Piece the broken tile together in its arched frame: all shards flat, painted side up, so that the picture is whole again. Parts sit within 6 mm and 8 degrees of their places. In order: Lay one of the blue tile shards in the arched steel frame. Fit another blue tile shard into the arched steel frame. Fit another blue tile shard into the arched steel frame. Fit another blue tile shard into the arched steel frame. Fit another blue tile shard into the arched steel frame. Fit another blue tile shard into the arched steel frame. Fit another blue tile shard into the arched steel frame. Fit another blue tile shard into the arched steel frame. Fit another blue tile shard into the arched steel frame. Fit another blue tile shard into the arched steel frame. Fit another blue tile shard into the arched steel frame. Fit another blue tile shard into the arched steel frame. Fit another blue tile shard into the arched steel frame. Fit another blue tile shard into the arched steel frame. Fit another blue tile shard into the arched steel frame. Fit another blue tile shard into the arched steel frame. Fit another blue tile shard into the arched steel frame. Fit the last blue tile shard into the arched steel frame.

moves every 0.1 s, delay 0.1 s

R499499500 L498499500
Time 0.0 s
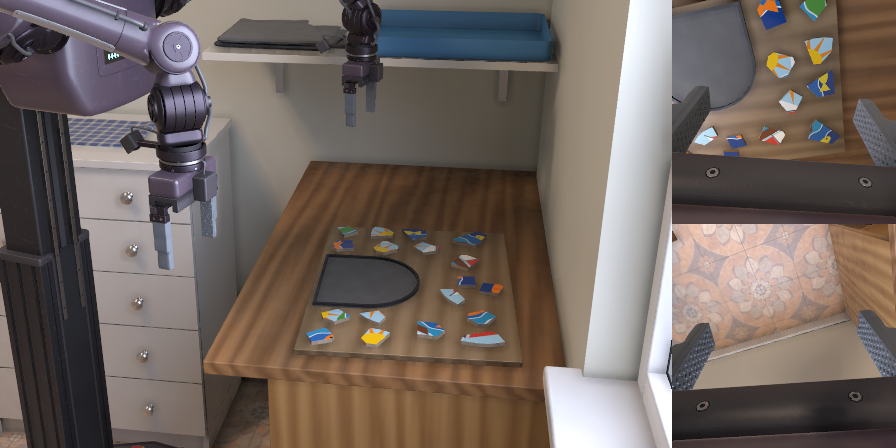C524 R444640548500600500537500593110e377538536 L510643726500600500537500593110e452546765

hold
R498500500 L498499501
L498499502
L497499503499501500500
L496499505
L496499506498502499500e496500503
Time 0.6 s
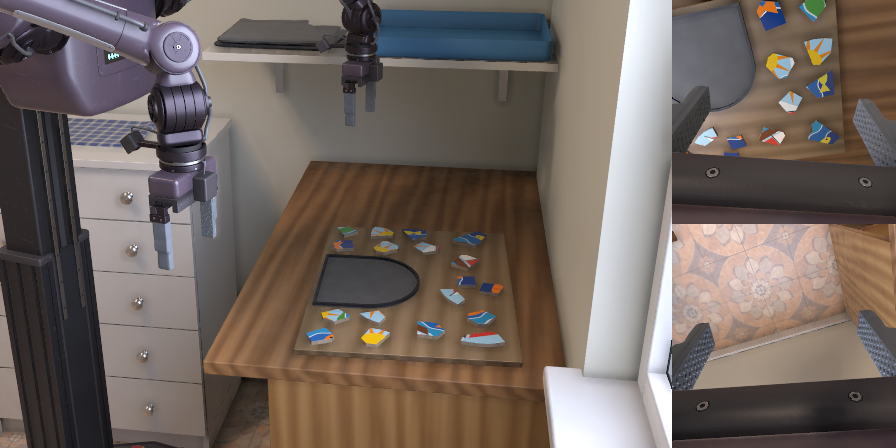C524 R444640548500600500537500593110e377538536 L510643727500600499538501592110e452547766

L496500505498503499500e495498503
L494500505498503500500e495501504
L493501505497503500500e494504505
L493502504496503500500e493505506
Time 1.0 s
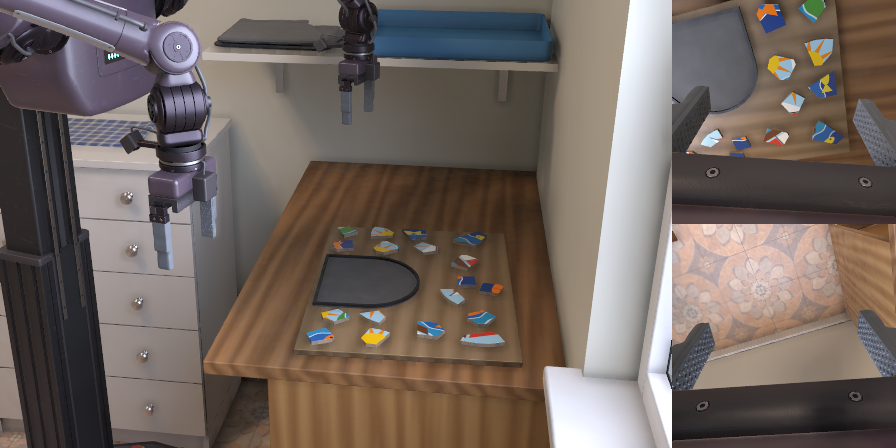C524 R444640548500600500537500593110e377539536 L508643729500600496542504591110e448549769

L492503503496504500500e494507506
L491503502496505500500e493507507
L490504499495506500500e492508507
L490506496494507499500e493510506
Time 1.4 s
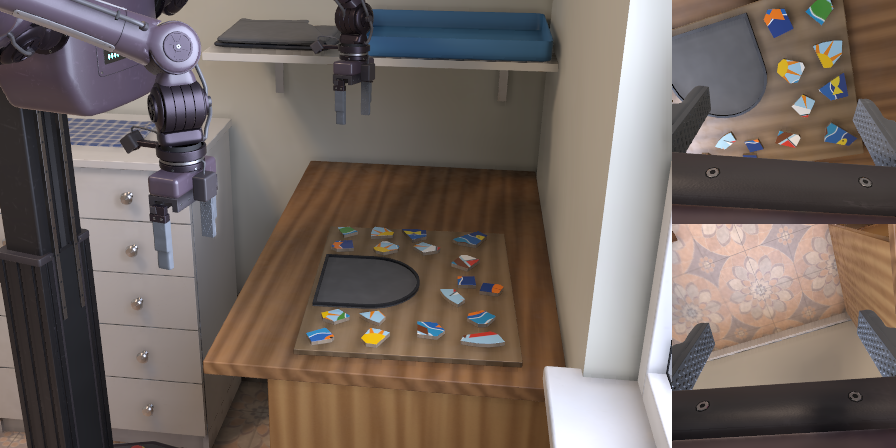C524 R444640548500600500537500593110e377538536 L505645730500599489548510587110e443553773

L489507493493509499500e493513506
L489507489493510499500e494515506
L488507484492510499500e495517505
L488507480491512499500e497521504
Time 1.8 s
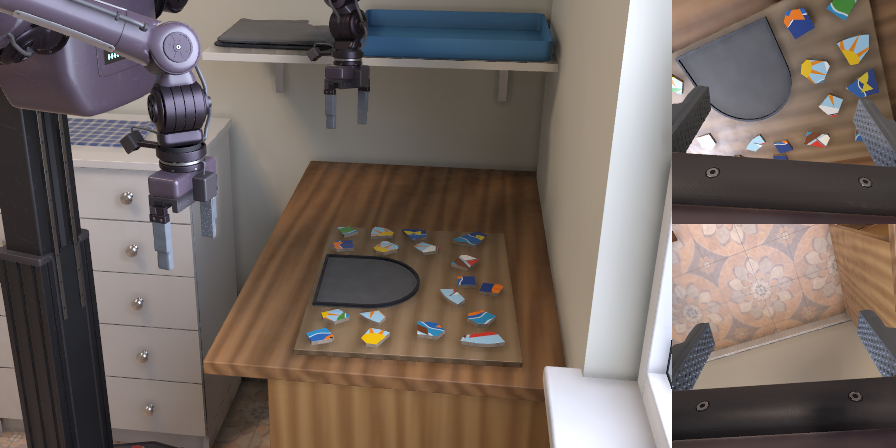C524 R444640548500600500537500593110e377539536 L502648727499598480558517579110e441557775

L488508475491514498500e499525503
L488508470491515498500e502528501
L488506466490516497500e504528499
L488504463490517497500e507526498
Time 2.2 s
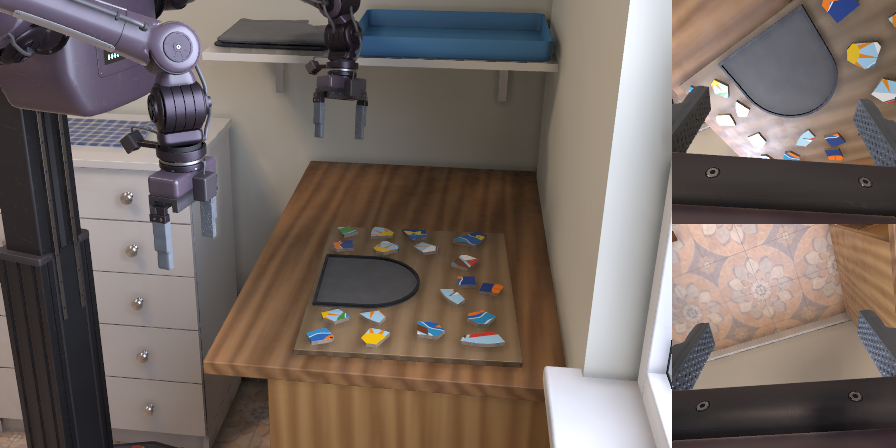C524 R444640548500600500537500593110e377539536 L498652715496594467574525563110e440566777

L488501459490519495500
L487499449488524494500e513526491
L487497450490523494500e517523488
L487495453491522493500e517520487
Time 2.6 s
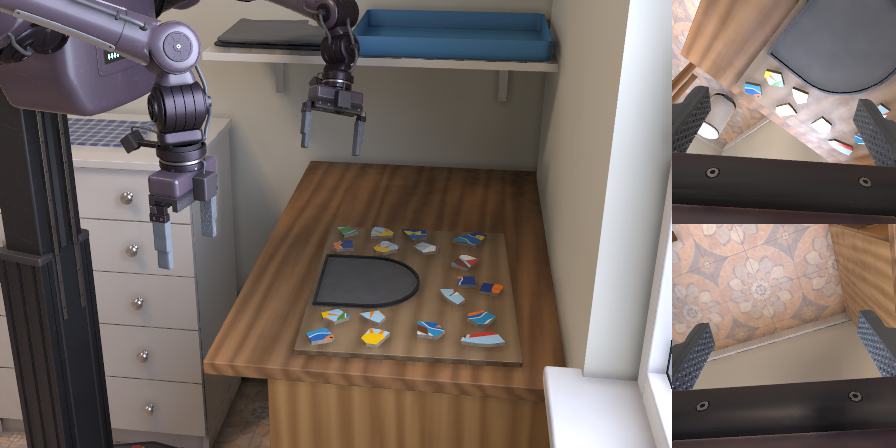C524 R444640548500600500537500593110e377538536 L493653695489588453591527530110e445578773

L486493453491524492500e519516485
L484491455491525491500e521513483
L484489457492525491500e523508481
L483489460494525490500e525503479
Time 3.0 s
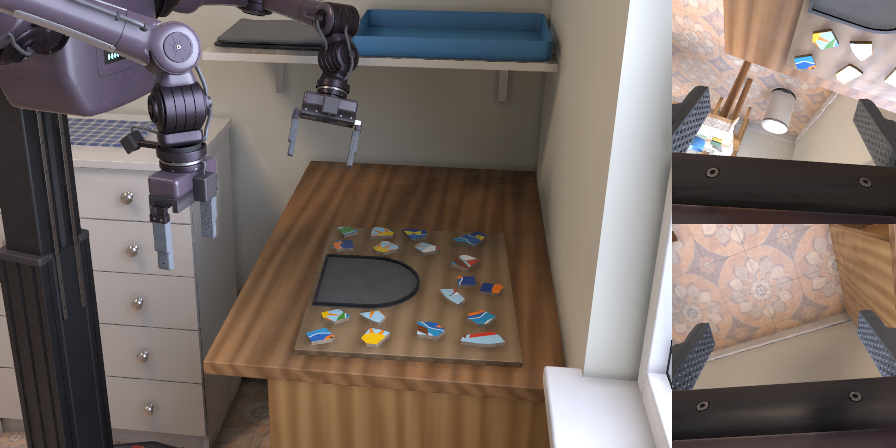C524 R444640547500600500537500593110e377538536 L488651677482584448598518495110e451582769

L483488463495526489500e525499478
L482489467495526489500e524497477
L482489472496526489500e523492477
L484490477498525488500e522487477
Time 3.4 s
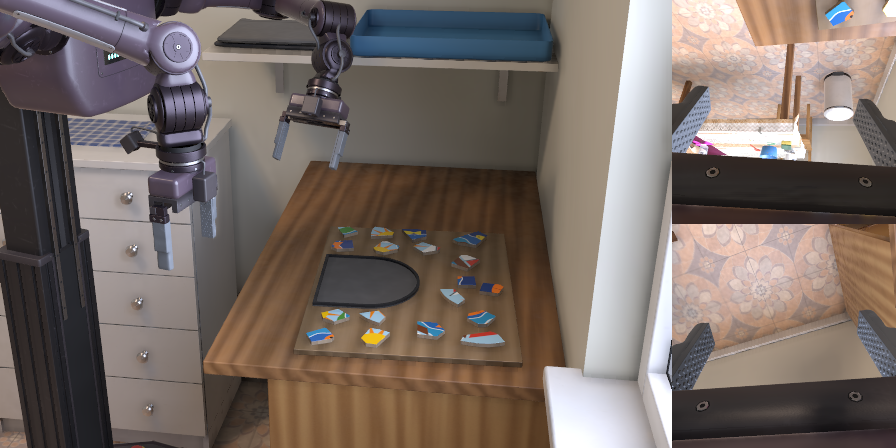C524 R444640547500600500537500593110e377538536 L480646660475583450590501456110e462582760

L486492482499525488500e521485476
L487493486500524488500e519481477
L489494490500523488500e517478479
L491495495501522489500e514477481
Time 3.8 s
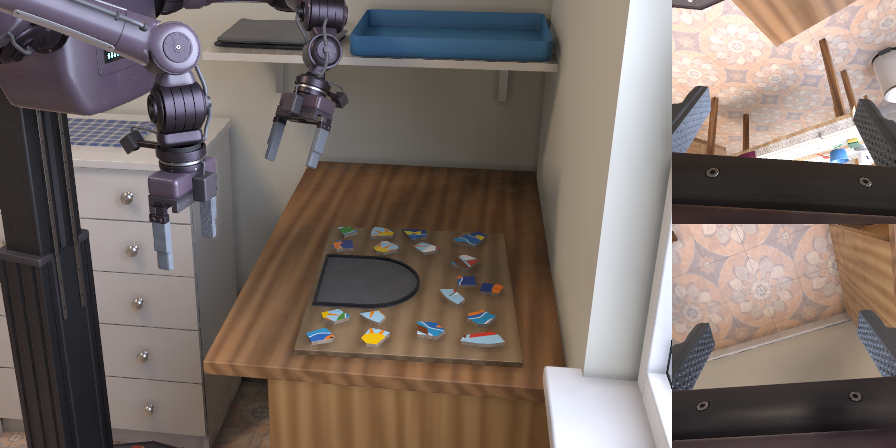C524 R444640547500600500537500593110e377538536 L474643651472587459565486425110e471575750

L494495499503521489500e512476480
L497496502504520489500e510475480
L499497505504519489500e507476483
L501497507505517490500e505475483
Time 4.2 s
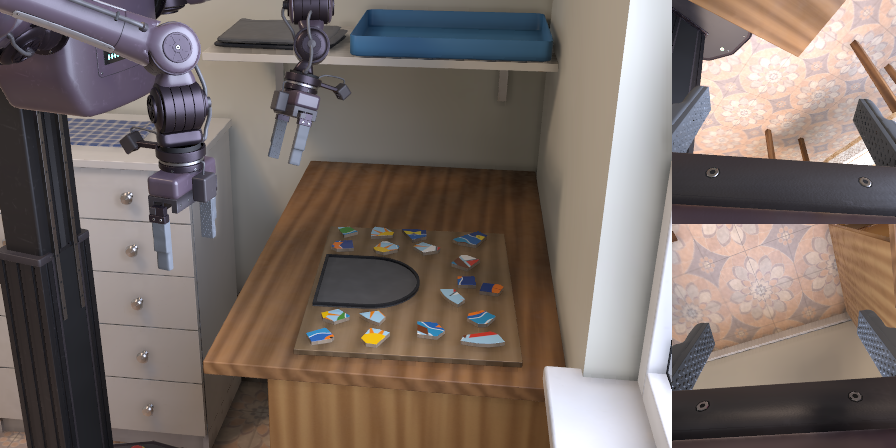C524 R444640547500600500537500593110e377538536 L472641650477593473530480407110e476561741

L504497509505516491500e503474484
L506496510505514491500e501475486
L506496511505513491500e499476487
L507497512506512492500e499478488
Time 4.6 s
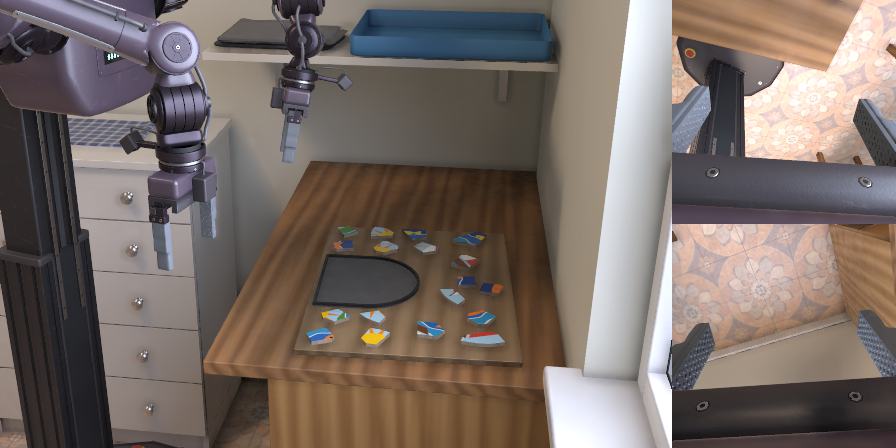C524 R444640547500600500537500593110e377538536 L474639654486598485505485401110e476550735

L507496512505510493500e498481489
L508495511505508494500e498483491
L507496511505507495500e498486491
L507496510504506496500e497487493
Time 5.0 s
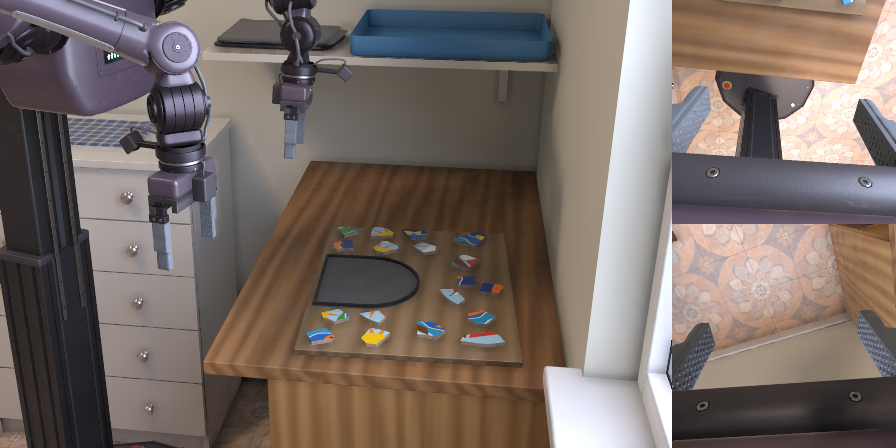C524 R444640547500600500537500593110e377538536 L477638658493600493490493401110e475544732

L505496508503505496500e497488494
L504497507502504497500e498492495
L503498506502503498500e499494496
L502498504e499496496
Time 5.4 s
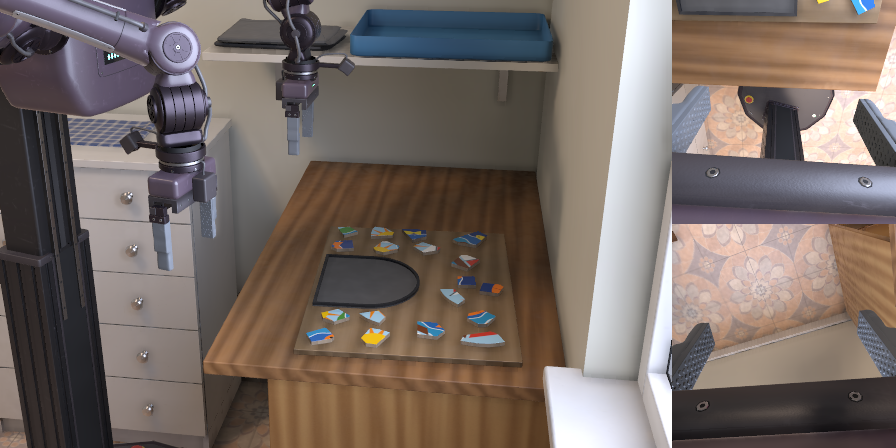C524 R444640547500600500537500593110e377538536 L480637661499600499482498402110e474539731

hold
hold
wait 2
L498500502
L497499503
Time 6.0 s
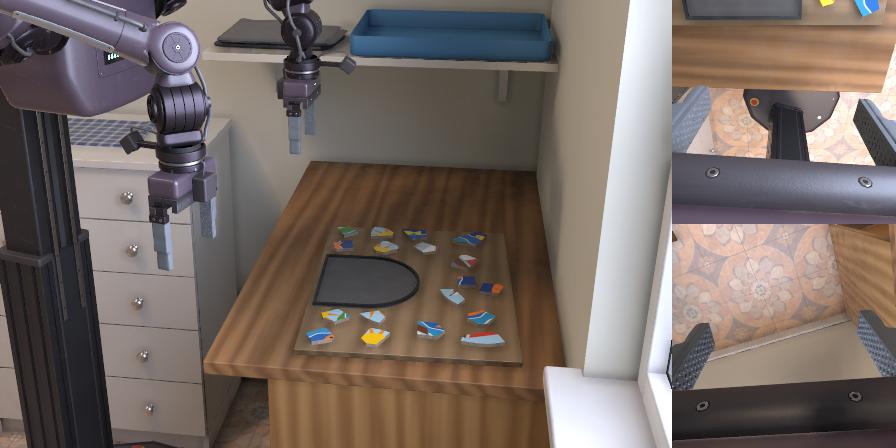C524 R444640547500600500537500593110e377538536 L481636662500600500480500402110e473538730

hold
hold
L501500500
L511500496
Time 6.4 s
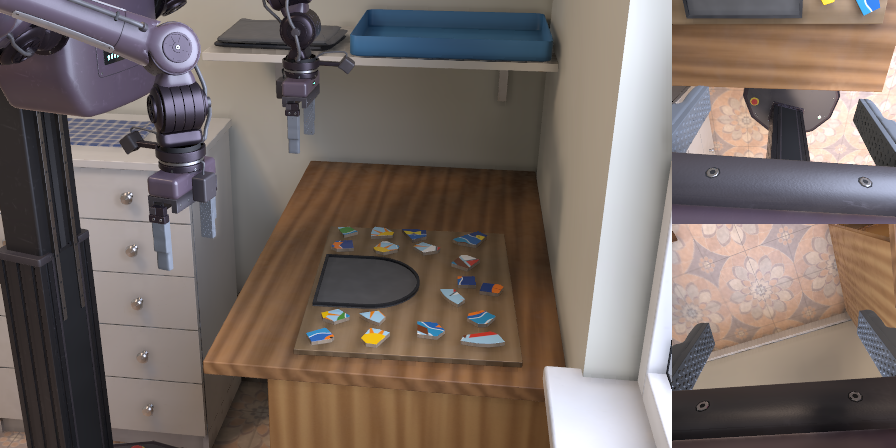C524 R444640547500600500537500593110e377538536 L480636662499600500481500402110e473538731

L522500492
L531500488500500499500
L534499487
L526499490
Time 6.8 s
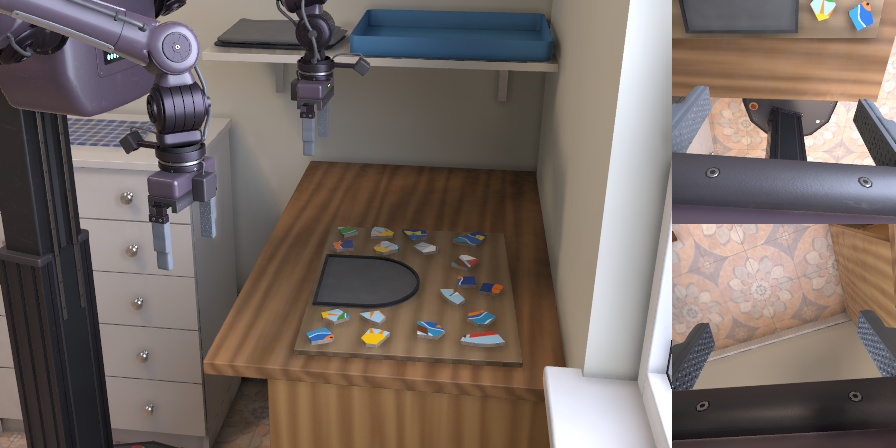C524 R444640547500600500537500593110e377538536 L492636658500600500481500402110e475538724

L515499495
L506499499
hold
hold
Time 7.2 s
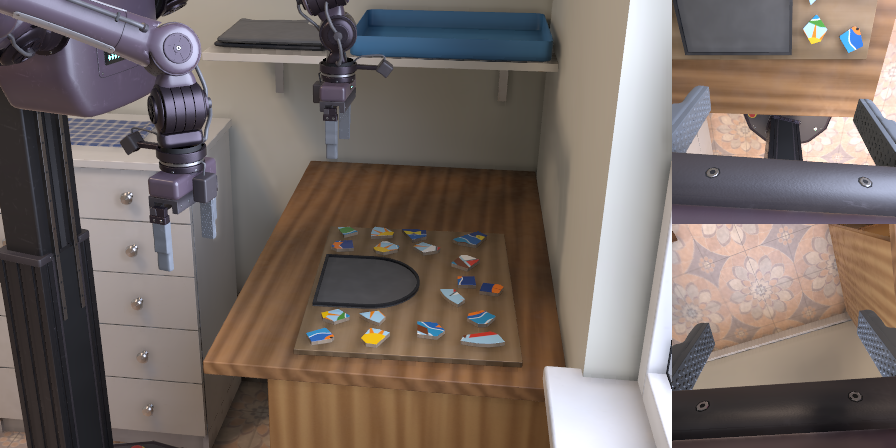C524 R444641547500600500537500593110e377538536 L498636655500600500481500402110e476539722

L499499501500500500500
hold
hold
B505504506
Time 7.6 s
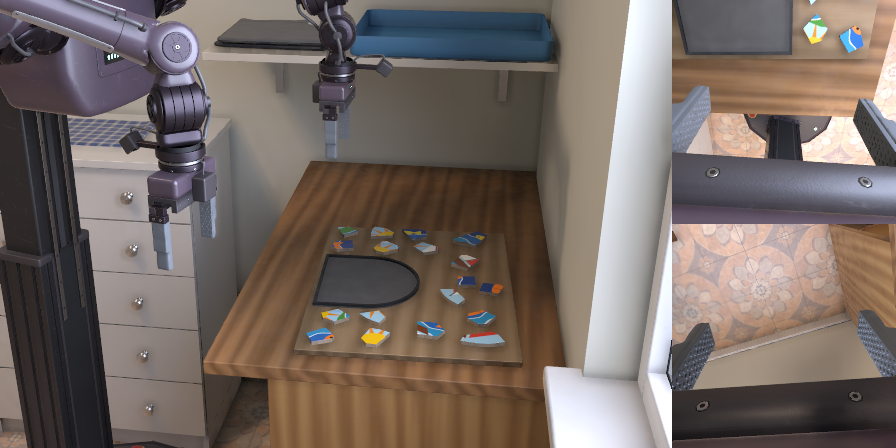C524 R444640547500600500537500593110e377538536 L498636655500600500480500402110e476539721

B514512516
L502501503 B524521527
B532528536
B537533543
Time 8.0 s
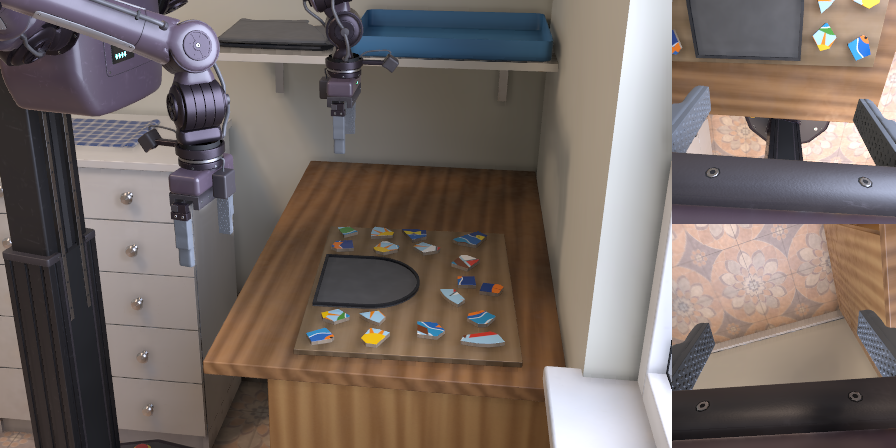C524 R454640552501600500533499594110e390538539 L503635662501600501485501401110e480539728

B539535545
B538534544
B534531540
B528525533
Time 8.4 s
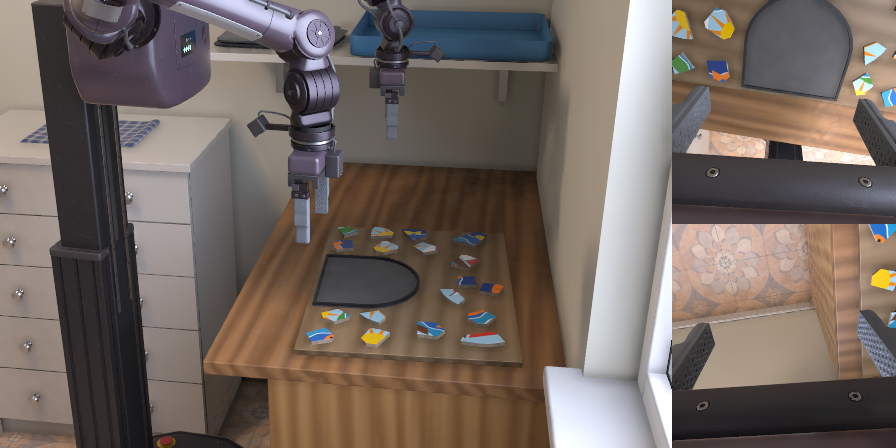C524 R496641577499600500518500598110e435539554 L528637694500600500500500400110e493539756

B520518524
B511510514
hold
hold
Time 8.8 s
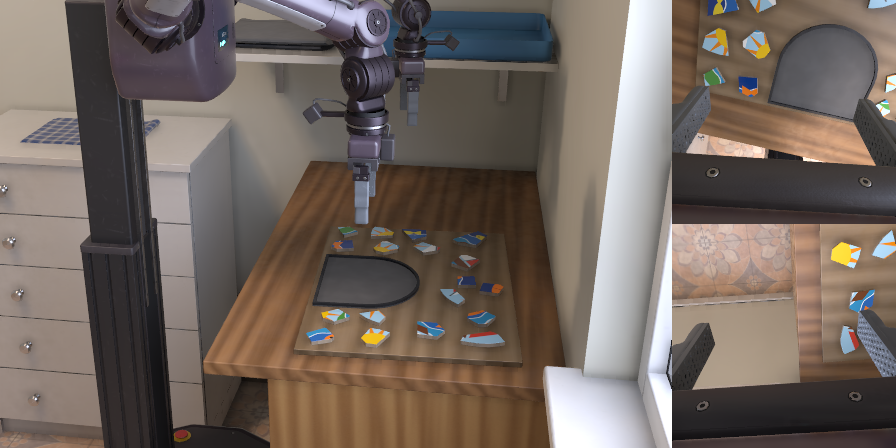C524 R510640589500600499512501599110e447539560 L535637707500600500506500400110e496539765

hold
hold
hold
hold
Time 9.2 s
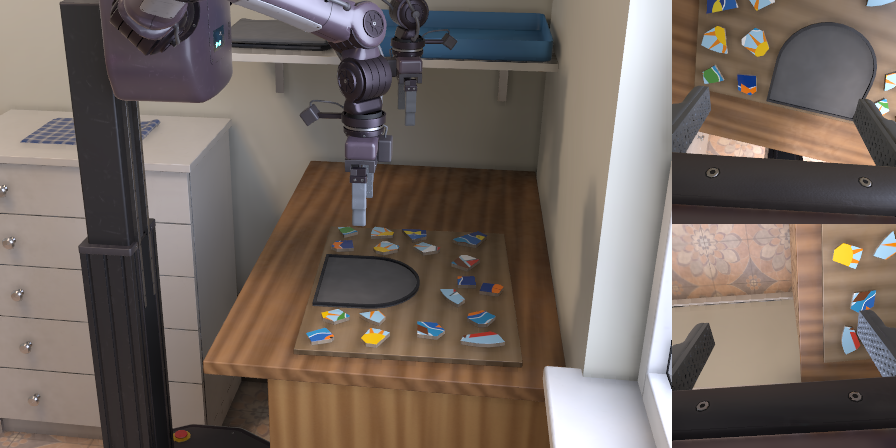C524 R508640587500600500512500599110e447539560 L533636705500600500506500400110e496539764

hold
hold
hold
hold
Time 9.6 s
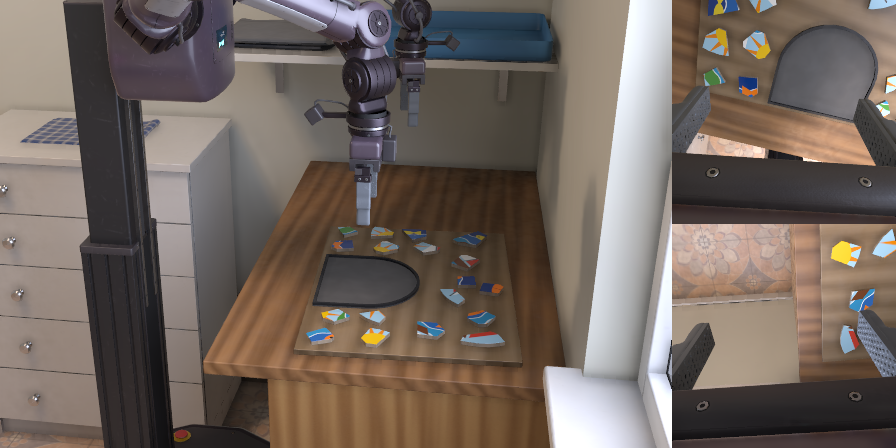C524 R510640588500600500512500599110e448538560 L535637707500600500506500400110e496539765

hold
R500499500
R499498498
R498497495
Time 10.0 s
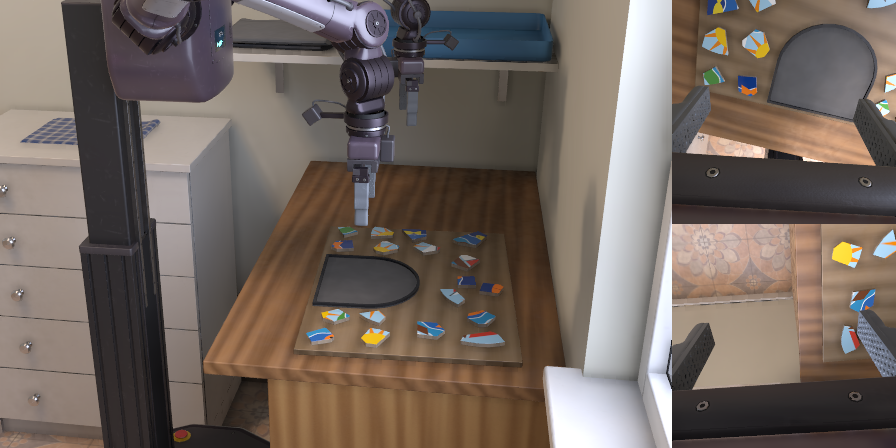C524 R510640588500600500512500599110e447539560 L534636706500600500506500400110e496539764

R497496492500500499500
R496496489499500498500e494497499
R495495487e493496499
R494494485500500499500e491498498
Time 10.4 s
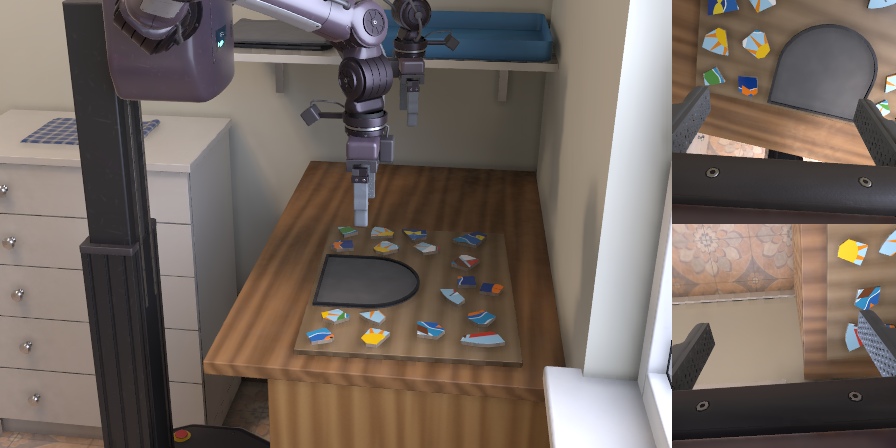C524 R509639584501600499512500599110e444538559 L534636706500600500506500400110e496539765

R494495484500500499500e490499497
R493495483500500498500e488499497
R492495483501499498500e486500496 L499500501
R490495483501499498500e484502495
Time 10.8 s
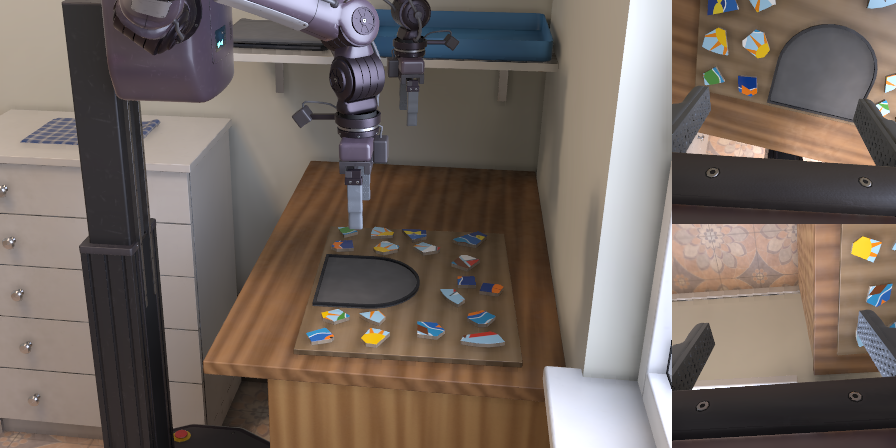C524 R507637576503600500512500599110e438538557 L534636706500600500506500400110e496539765

R489496483501499498500e484503495
R489498485502499498500e484504496
R489500487503498498500e483506495
R488501489503497497500e483509495
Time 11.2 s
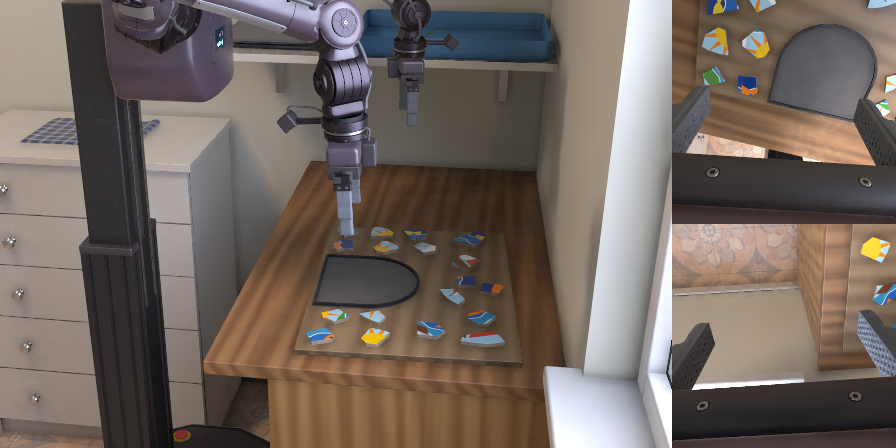C524 R503636569506600503510496599110e429540554 L534637706500600500506500400110e496539764

R488503492503496497500e483510495
R489505496504495497500e485513495
R490506500505495497500e485515495
R491508505506494497500e488516496
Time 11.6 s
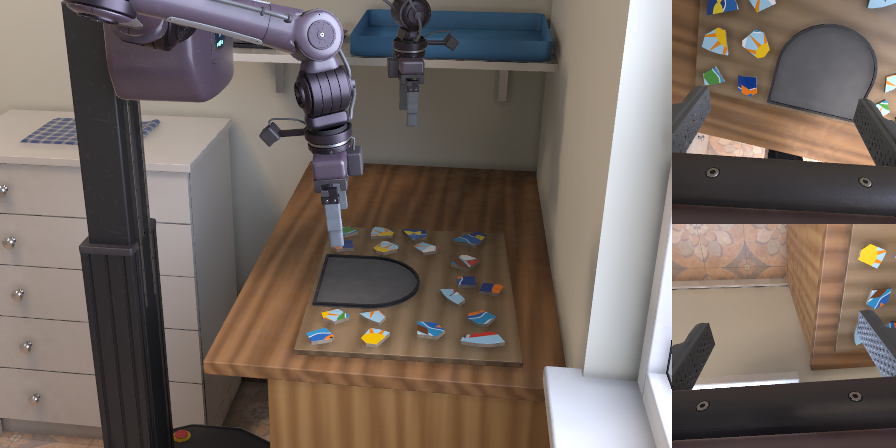C524 R498638565511599511503489599110e418548551 L534636706500600500506500400110e496539764

R493509510507492496500e489520496
R496510514507490495500e490525495
R498511519507488495500e494526495
R500511524507487495500e499528496
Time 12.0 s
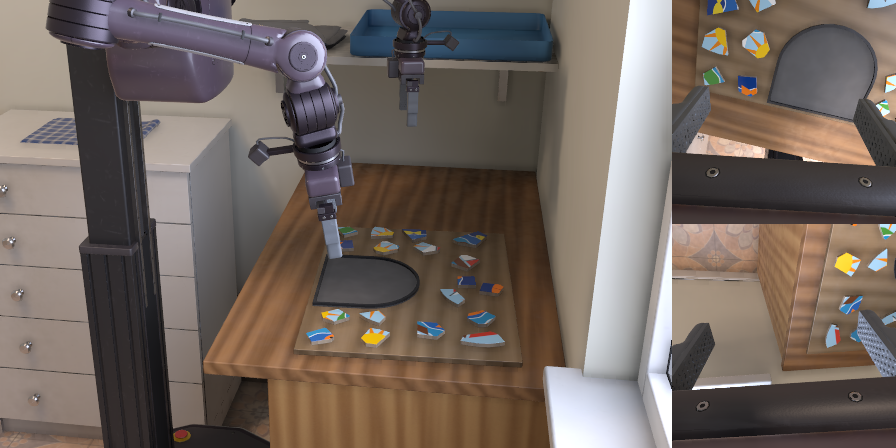C524 R496642568515597521491480598110e414554550 L534636706500600500506500400110e496539764

R503511529507486494500e503531497
R506509533507484493500e506531497
R508507537507483493500e511532498
R509506539506481493500e514530499
